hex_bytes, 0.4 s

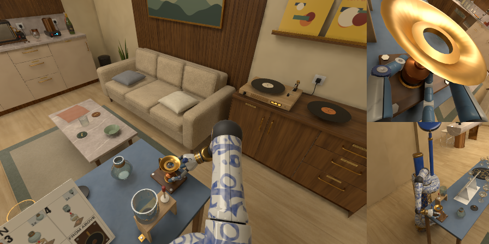R -66 758 552, -88 45 -14, -15 0 99, 35, tips 0 -55 150, 8 6 147, -8 8 147. Base. Camera 1621, 0 62 78, 100 0 0

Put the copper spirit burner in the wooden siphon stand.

7FC7FF803800800800B048007027F383B85F8197C486381A800800800
